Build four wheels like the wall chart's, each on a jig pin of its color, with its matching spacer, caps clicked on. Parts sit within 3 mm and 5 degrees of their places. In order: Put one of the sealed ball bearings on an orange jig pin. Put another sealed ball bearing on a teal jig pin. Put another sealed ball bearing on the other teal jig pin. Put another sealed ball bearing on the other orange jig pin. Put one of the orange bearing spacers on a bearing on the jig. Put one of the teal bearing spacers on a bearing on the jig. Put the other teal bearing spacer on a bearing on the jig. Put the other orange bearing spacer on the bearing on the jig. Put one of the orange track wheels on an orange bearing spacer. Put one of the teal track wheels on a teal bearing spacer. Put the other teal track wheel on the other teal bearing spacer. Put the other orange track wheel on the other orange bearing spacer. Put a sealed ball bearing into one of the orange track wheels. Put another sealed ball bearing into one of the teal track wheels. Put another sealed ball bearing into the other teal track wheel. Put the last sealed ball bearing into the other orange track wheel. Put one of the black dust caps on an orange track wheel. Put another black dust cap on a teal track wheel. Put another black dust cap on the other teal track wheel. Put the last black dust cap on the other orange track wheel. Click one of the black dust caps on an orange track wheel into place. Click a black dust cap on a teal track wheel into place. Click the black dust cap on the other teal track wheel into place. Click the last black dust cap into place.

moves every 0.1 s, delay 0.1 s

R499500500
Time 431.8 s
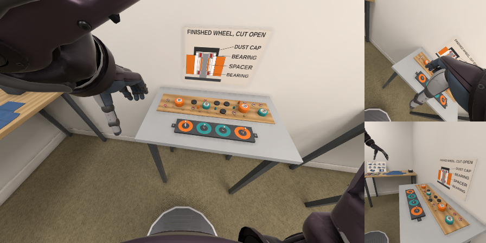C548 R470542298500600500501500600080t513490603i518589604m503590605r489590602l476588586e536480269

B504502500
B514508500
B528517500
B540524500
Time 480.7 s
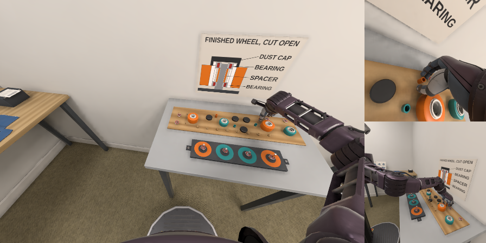C548 R605617364500600500564500577023t513522604i520557605m505557606r492533556l482533550e603563280

hold
Rt500505500i500495500m500494500
hold
Ri500495500m500494500
Rt500504500i500495500m500494500
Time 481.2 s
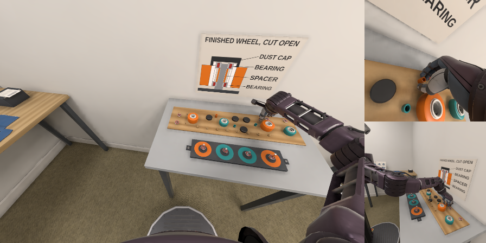C548 R605617364500600500564500577014t513526604i520553605m505552606r492533556l482533550e603563280

Rt500504500i500495500m500494500
Rt500504500i500494500m500494499
Rt500499500i500499500m500494500
Rt500506498i499497498m500498498r500500499
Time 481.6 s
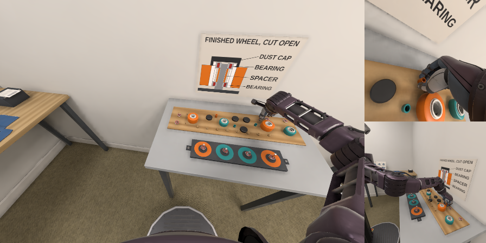C548 R605617364500600500564500577007t513528605i520548606m505546606r492533556l482533550e603563280

Rt501513495i499495497m500497497r500500498l500500498
Rt501513496i499495498r500500497
R499495499500498500500t501510497l501500498
R499487499501495500500r500500497l501500498
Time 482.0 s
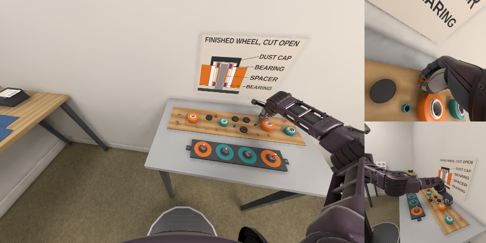C548 R605617364500600500564500577005t513530604i520549605m505546605r492533554l482533548e603563280

R498477493501491500500i499493498
R496468483500487500500r500500498l500500498
R492467470500484500500r500500498l500500498
R490474459500484500500t501510497m499495498r500500498
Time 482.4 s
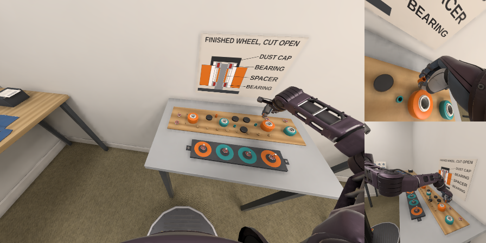C548 R604607360500600500553500585005t513530604i521548606m505546605r492533551l483533546e606560275

R488484451500484500500t502512496i498492497r500500498l500500498
R488491448499484501500t502513496m500495498l500501498
R487495448499484501500i497491497m500497499r499501499
R487498448499484500500t502513495i497490496r499501499
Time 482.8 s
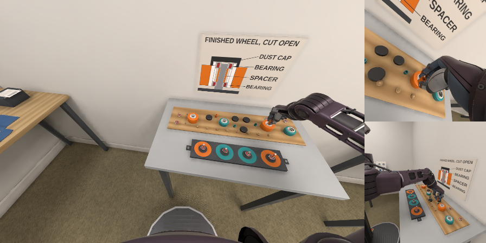C548 R600601341500600501532499595003t513531604i521549606m505544604r492533549l482533544e614555257

R487499447499484500500l500501499
R487500447499484501500
R487502449499484501500e499486451
R488505454499484501500t501512496i498488496r500501499l500501500
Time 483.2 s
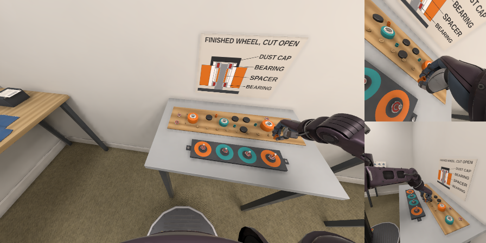C548 R595601320501600501510499599003t513531604i520549606m505543604r491534548l482535543e617548236

R490508466500486501500
R495509481499490500500
R498508493499494500500
hold
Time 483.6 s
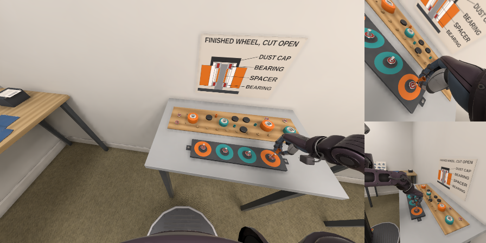C548 R593604308501600500493500600003t513531604i520549606m505543604r492535547l482535543e615544223

Ri498489495r500501500
hold
hold
hold
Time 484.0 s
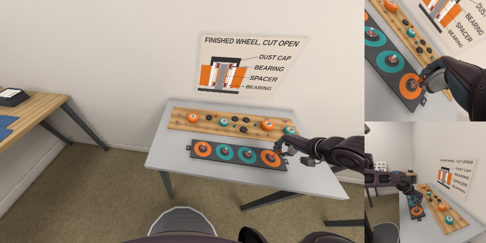C548 R593605307500600500492500600003t512531604i521548605m505543604r492536547l482535543e615544223

hold
hold
R498500501
R498500502t503513495i497489496m500498500
hold
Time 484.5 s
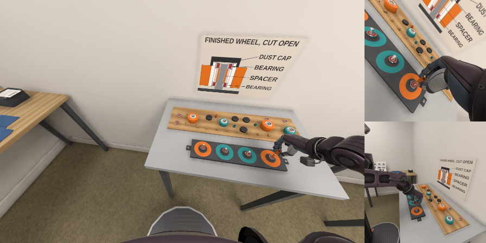C548 R593605308500600500492500600002t512531604i521548605m505544604r492536547l482535543e615544223

hold
R499500500
hold
R500502500
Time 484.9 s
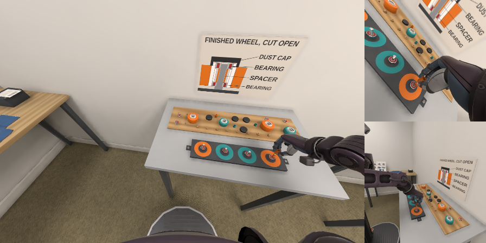C548 R593605308500600500492500600002t512531604i521549606m505544605r492536547l482535543e615544223

R500504500
R500505500
R500506500
R499508501t503512496i497487495m500497498
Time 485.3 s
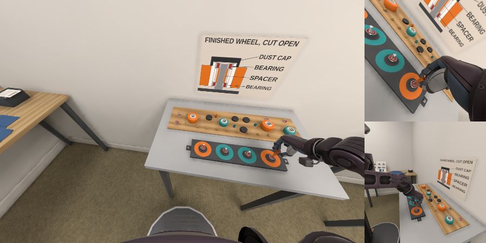C548 R593607308500600500492500600002t512531604i521549606m505544605r492536547l482535543e616544223

R499511501
R499512500
R499513500m500499499
R498510500
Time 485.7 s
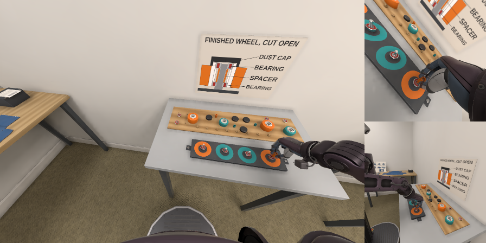C548 R593611308500600500492500600002t512530604i521548605m505543605r492536547l482535543e616545225

hold
R499501500
hold
hold
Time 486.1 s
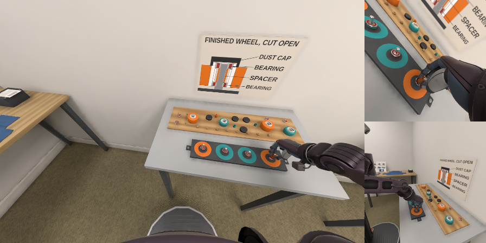C548 R593613308500600500492500600003t512530604i521547605m505544605r492536547l482535543e616545225

Rt503511496i497491496
Rt501504499i498496499m500499500
Rt500499500i500501500m500501500
Rt500497500i500503500m500503500
Rt500495500i501504500m500505500
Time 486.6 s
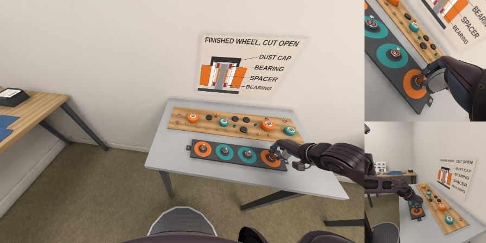C548 R593613308500600500492500600005t512529604i521549606m505545605r492536547l482535543e616545225

Rt500491500i500509499m500513500r500499503l500500502
Rt500494500i499507499l500498504
Rm500507500r500498504l501497504
R499499501i499501500r500499505l500498504
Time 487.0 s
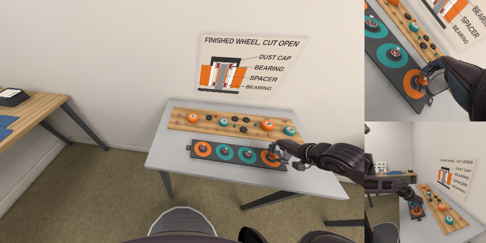C548 R593613308500600500492500600023t512521604i521557605m505557605r492535550l482534546e616545225

R499492501m501500501l500500502
R499484502l500500502
R499476512500501500500r500500502
R500471525500502500500
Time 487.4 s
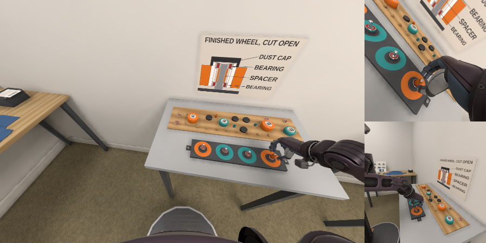C548 R593609309500600500492500600024t512521604i520557605m506557605r492534554l482533549e616545225

R501477539500502500500l500500501
R501488549500502500500
R501496555500502500500
R501500555500503500500
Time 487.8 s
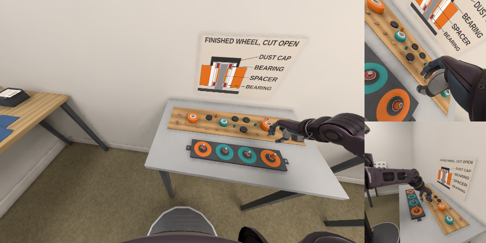C548 R594601325499600500495500600024t512521604i520557605m506557606r492534556l482533550e617548236

R501504553
R501509552501502499500
R501518545501502499500
R501525535501503499500e489511531
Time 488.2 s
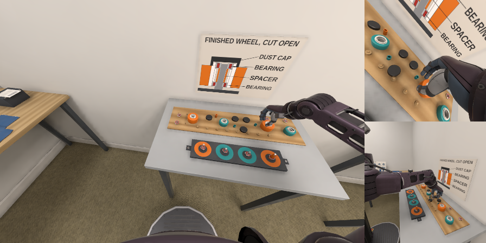C548 R594603347499600500498500600024t512521604i520557605m506557606r492534556l482533550e614555257

R500524520
R500516508
R500508500500501499500
hold
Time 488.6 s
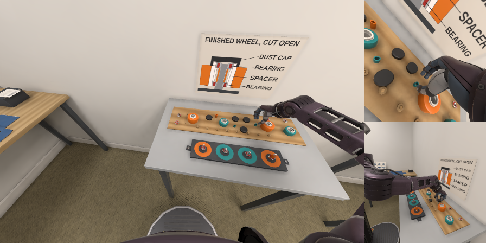C548 R595612354499600500500500600024t512521604i520557605m506557606r492534556l482533550e611559266

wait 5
R499499499
hold
R500499499
hold
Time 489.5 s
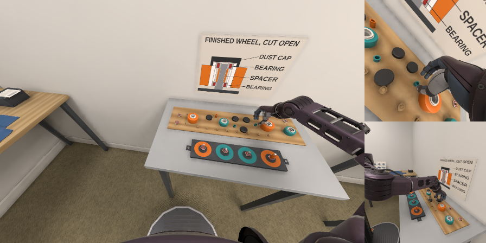C548 R595612354500600500500500600024t512521604i520557605m506557606r492534556l482533550e611559266

hold
hold
R498504499
R498509499
R499512499
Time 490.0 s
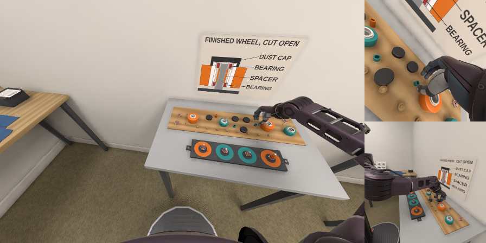C548 R595613354500600500500500600024t512521604i520557605m506557606r492534556l482533550e611559266

R500513499
R499511499
R499507499
hold
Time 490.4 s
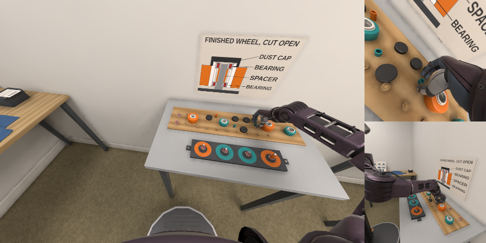C548 R595618354500600500500500600024t512521604i520557605m506557606r492534556l482533550e610561266

hold
R499500499
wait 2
Rt500504501i500496501m500494500
hold
Rt500505500i499495500m500494500
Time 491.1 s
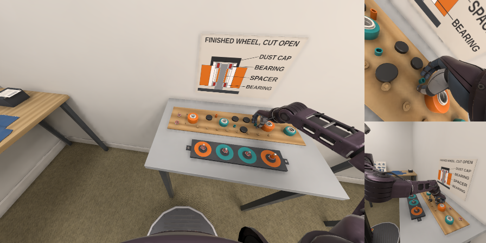C548 R595619354500600500500500600020t512523605i520556606m506554606r492534556l482533550e610561266

Rt500506500i499493500m500494500
Rt500507500i500493500m500494500
Ri500494500m500494500
R499500500t500502499i500494499m500494499
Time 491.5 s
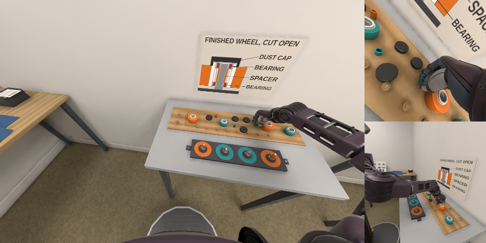C548 R595618354500600500500500600008t512528605i520549606m506547606r492534556l482533550e610561266

Rt501508497i499496498m499497498r500500499
Rt502514495i499494497m499496497r500500498l501500498
Rt502519493i498493497m499495497r500500497
R499495500501498500500t502517494i498492497
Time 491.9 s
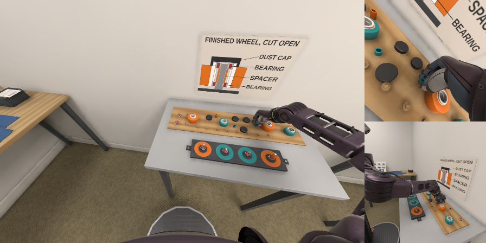C548 R595619354500600500500500600004t512530604i521548606m505545605r492534554l482533549e610561266

R499488500501495500500i497491497r500500498l501500498
R495479493500491500500t503513496i497489496r500500498
R488472482500488500500r500500498l500500498
R481473470500486500500
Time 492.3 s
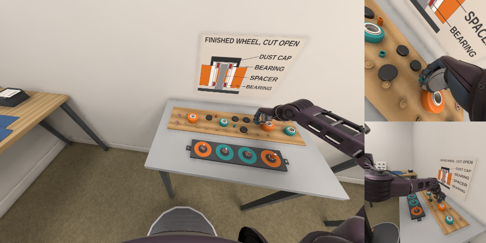C548 R594613352500600500491500600002t512532604i520549606m505544604r492534552l483533547e611560265

R476481461500486500500t502513495i498487495m500497498r500500498l500500498
R473490456500485500500
R471496454499485500500
R471498454499485500500t503513495i496488495m500498499r500501498l500501499
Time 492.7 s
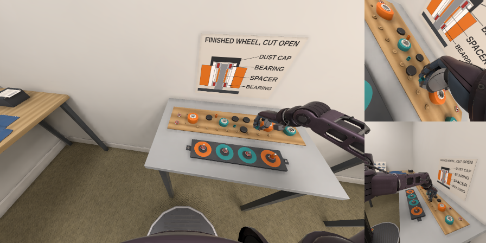C548 R585606336501600501472499596001t511532604i522548606m505543604r492533550l482533545e615555254

R471499454499486501500
R472501456499486501500
R474503459499485501500
R480504469499487500500
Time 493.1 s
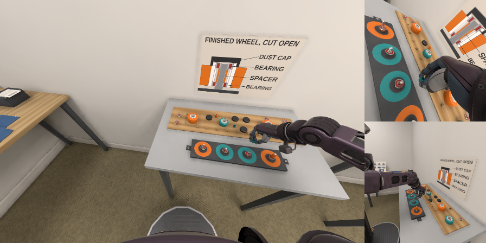C548 R574606318500600500453500588001t511533604i521549606m505542603r492534548l482534544e617551242

R487505482499491500500t504512496i497488495m500499500r499501499l500501499
R493505492499495501500
R497503497500498501500
Rt505512496i496486495r500501499
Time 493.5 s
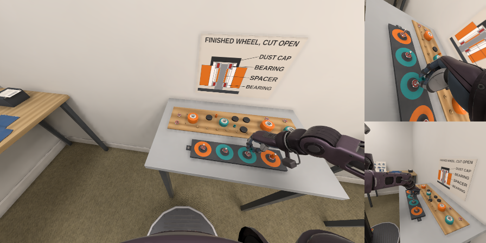C548 R569608311500600500443500582001t511533604i521549606m505543604r491535547l482535543e617549238

R499500500
hold
hold
Rm501501500
